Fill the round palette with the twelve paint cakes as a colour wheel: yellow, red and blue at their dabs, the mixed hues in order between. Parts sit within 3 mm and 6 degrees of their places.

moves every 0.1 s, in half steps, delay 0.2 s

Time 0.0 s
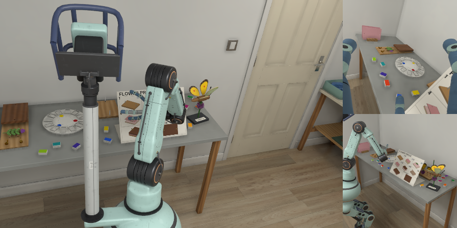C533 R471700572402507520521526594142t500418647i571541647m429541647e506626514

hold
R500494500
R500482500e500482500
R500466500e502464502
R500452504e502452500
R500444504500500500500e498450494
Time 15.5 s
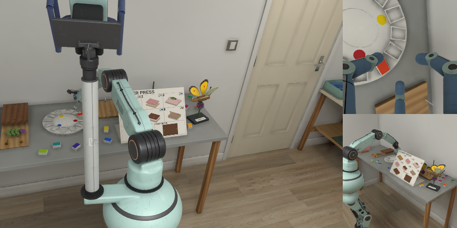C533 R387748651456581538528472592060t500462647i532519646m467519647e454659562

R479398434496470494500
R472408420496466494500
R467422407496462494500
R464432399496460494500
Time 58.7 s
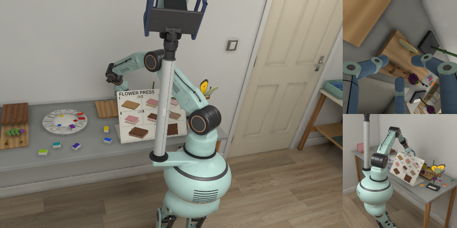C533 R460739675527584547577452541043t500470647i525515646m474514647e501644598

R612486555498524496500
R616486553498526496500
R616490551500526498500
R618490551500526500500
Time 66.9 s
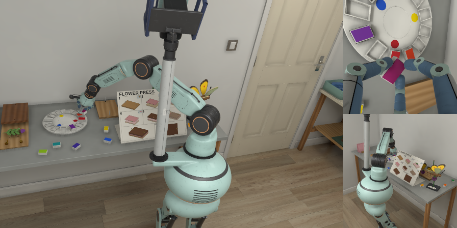C533 R394753630460587530514474595026t500478647i514508645m480512647e487651583

R496536496
R500524498
R500514500
hold
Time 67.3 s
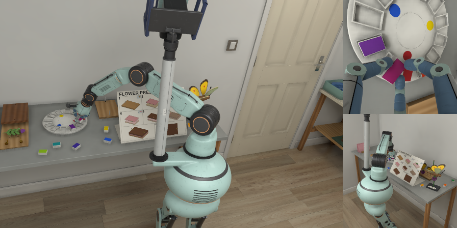C533 R392762628459587529514475596026t500478647i514508645m480512647e484657583

hold
hold
hold
R500508500500496500500
R502516498500494500500
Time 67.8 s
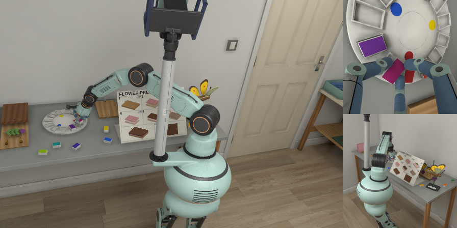C533 R392763628459587529514475596026t500478647i514508645m480512647e484659583

R502518498
R500514500
R498512502
R498510502
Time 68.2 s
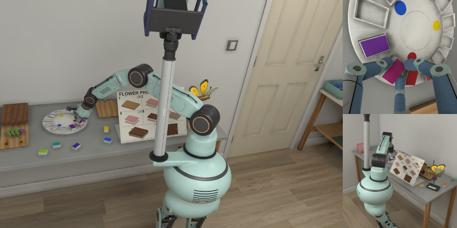C533 R392766627458587528511475596026t500478647i514508645m480512647e483661584

R502506500
R504502498
R502502498
R500502500
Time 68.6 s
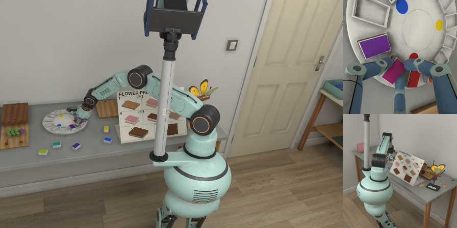C533 R392768627458587527511475596026t500478647i514508645m480512647e483662584

hold
hold
hold
Rt500503499m503496499
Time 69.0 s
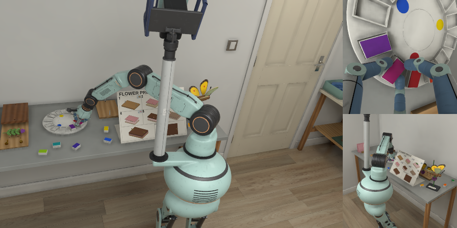C533 R392768627458587528511475596026t500478647i514508645m480512647e483662584

R498498500t500501500m501500500
R498496500t500498500i502501500m498501500
R500494500t500496499i504502500m496502499
R502488500t500492499i508505501m494503499
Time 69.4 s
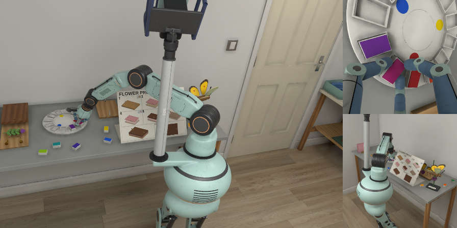C533 R392768627458587528511475596027t500477647i514508645m479513647e483662584

R500478500i508505502
R500452500t500497500i507504502m498501500
R502426500
R508396501498498500500i503501500
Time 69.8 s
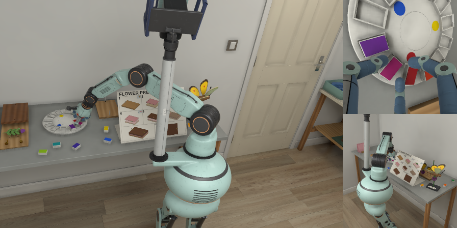C533 R392764627458587528511475596042t500470647i522513646m474515647e483660584

R518378501498496500500i502501500
R532372504500492500500
R548380506500490498500
R565388509500488498500
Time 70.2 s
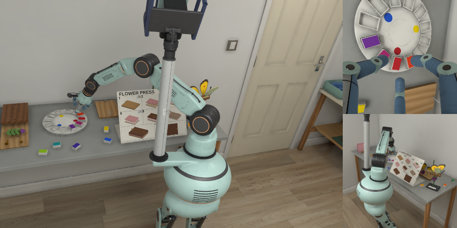C533 R395741628457586526509475596044t500470647i525515646m474515647e489645582

R581400510500484500500
R595412511498482500500
R607424514498482498500
R615436515500482498500
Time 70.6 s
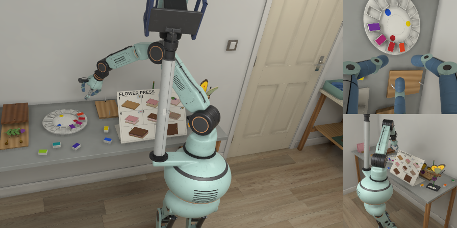C533 R410717629455586522499475597044t500470647i526515646m474515647e505625581

R621444515500482498500
R623452516500482498500
R627458518498484498500
R627464518498484498500
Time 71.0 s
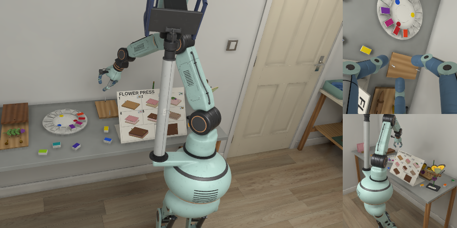C533 R438702633452586515485474595044t500470647i526515646m474515647e530607577

R627470518500484498500
R631474518500486498500
R627480518500486498500
R615486515500488498500
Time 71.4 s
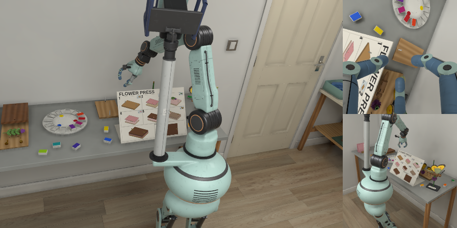C533 R462696636451586510475474593044t500470647i526515646m474515647e543601573

R597492514498490498500
R571498510498494498500
R544502507500496498500
R522504504
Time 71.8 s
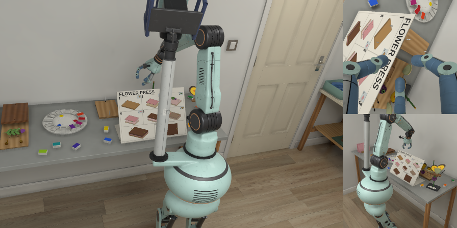C533 R487693638450586506467475591044t500470647i526515646m474515647e554598567

hold
hold
hold
B500499500
B501496500
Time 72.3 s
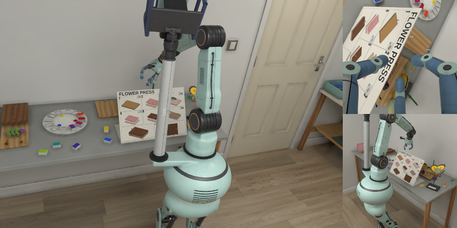C533 R489693639451587505466475591044t500470647i526515646m474515647e555598567

B502492500
B502488500
B503485500
B504481500
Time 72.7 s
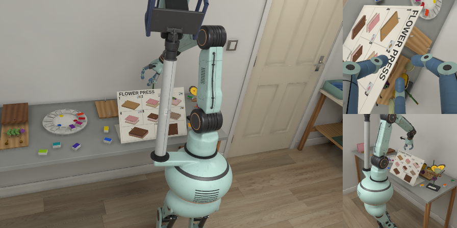C533 R491693640451587505466475591044t500470647i526515646m474515647e556598567

B505478500
B505475500
B506471501
B507469501
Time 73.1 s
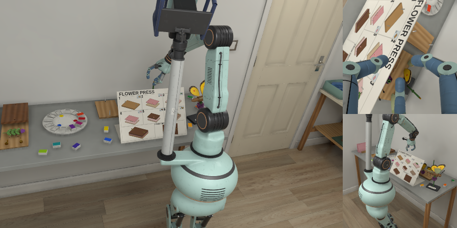C533 R500693643451587505466475591044t500470647i526515646m474515647e564598570

B507467500
B507465500
B508463500
B508462500
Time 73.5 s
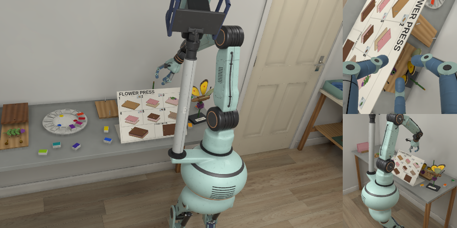C533 R515693648451587505466475591044t500470647i526515646m474515647e580598576

B508462500
B508462501
B508462501
B508462500
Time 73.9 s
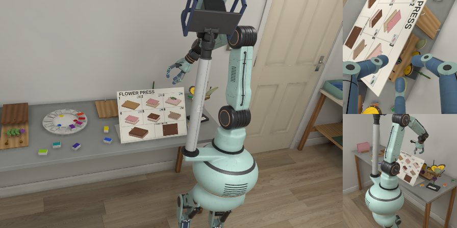C533 R529693653451587505466475591044t500470647i526515646m474515647e592598580

B508463500
B507465500
B507466500
B506469500
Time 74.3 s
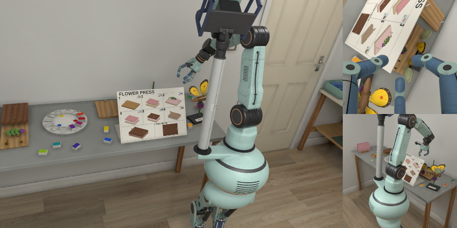C533 R545693659451587505466475591044t500470647i526515646m474515647e608598586

B506471500
B506474500
B505477501
B504481501
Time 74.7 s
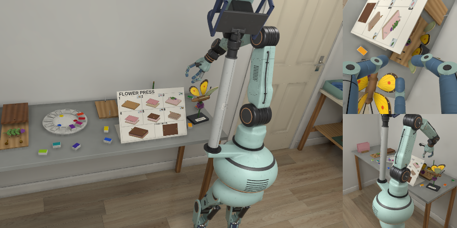C533 R557693663451587505466475591044t500470647i526515646m474515647e621598591

B503484500
B502488500
R498500500 B502492500
hold
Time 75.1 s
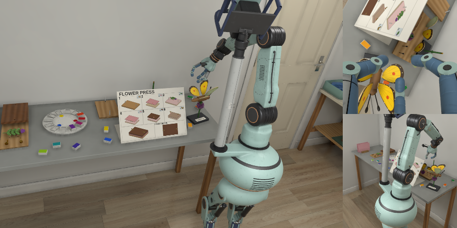C533 R565693666451587505466475591044t500470647i526515646m474515647e631598594

hold
hold
hold
hold
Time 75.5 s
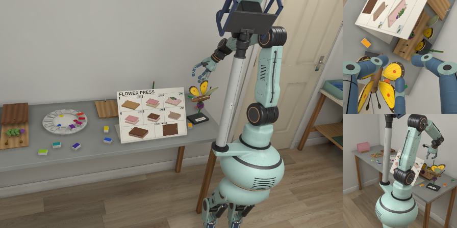C533 R566693667451587505466475591044t500470647i526515646m474515647e632598595

hold
hold
R498500502i501500500
R495502516
R487506533500502502500
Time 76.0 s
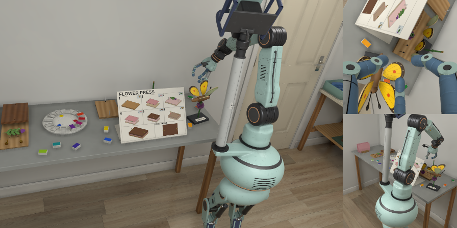C533 R566693667451587505466475591044t500470647i526515646m474515647e631598595

R475512558502506506500
R464516579503508508500
R460528601501512508500
R461542613497514510500
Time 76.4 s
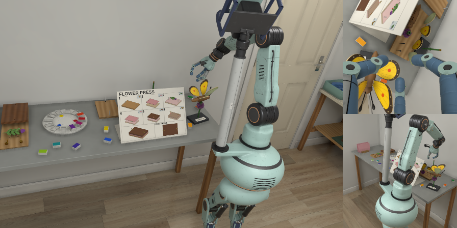C533 R563694673449586506468474591044t500470647i526515646m474515647e629600601

R467556618495514510500
R475566614495512510500
R488576607497510512500
R498586604497510514500t500499500
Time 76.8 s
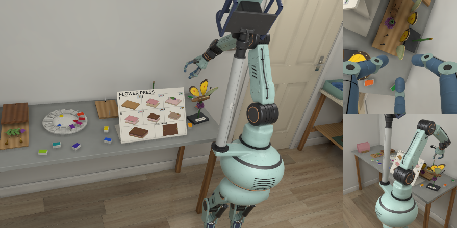C533 R554703697445583509477475594044t500470647i526515646m474515647e621611621

R509594597497508514500
R515602593499506512500
R526602584503504512500
R536606579505504514500
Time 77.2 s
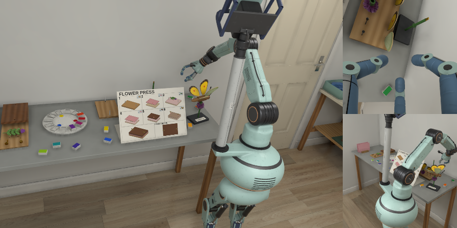C533 R554724722438578509486477596045t500469647i526515646m474515647e617636646

R547608572509502515500
R551606564511500513500
R554596554515498511500
R551582544517498509500
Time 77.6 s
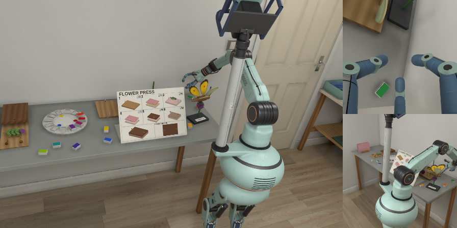C533 R560743736432572512489473596045t500469647i526515646m474515647e620653656

R538558529513500507500
R525540518508502505500
R513520509504502502500
hold
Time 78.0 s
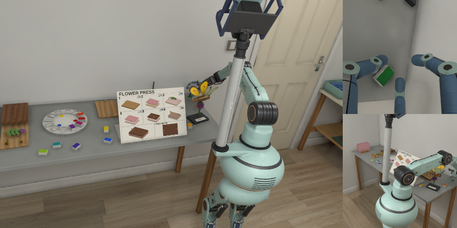C533 R570761746427565518490463593045t500469647i526515646m474515647e627672663

hold
hold
R498506504
R497514508
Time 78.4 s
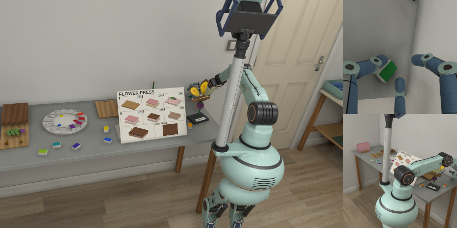C533 R571763747426564519491462592045t500469647i526515646m474515647e628674663

R495526512500498500500
R495534514
R497532510
R498522504
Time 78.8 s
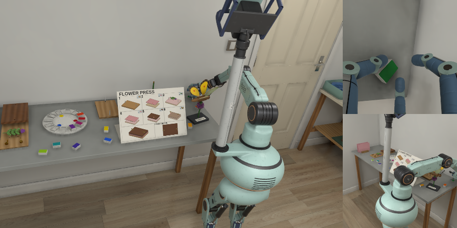C533 R571766748426564519490462592045t500469647i526515646m474515647e627679664

hold
R500504500
hold
hold
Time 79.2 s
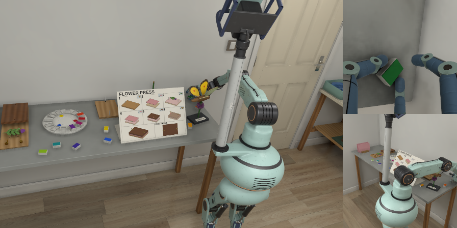C533 R570771750426564519490462592045t500469647i526515646m474515647e627686664

Rt500506500i495498500m504497500
Rt500510500i491495500
Rt500505500i496498500m504497500
Rt500505500i496498500m504498500
Ri497498500m504498500
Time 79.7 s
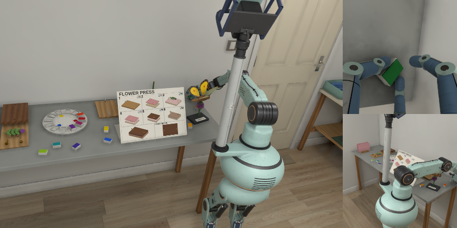C533 R570771750426564519490462592034t500476647i521512647m477513647e627686664

Rt500502499i497499499m502499499
Rt500505498i494497497m506496497
hold
R500498500t500505498i496497498
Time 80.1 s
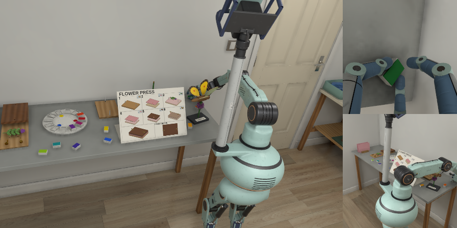C533 R570771750426564519490462592029t500478647i518511646m479512647e627686664

R500490500m505495498
R500478500i499499500
R500458498
R498434496
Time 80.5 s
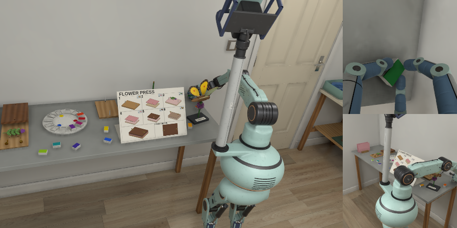C533 R570770750426564519490462592024t500479646i514508644m481513646e627685664

R489408491500498500500
R477388482500496500500
R458392469500492500500
R441400453500488500500m504494498
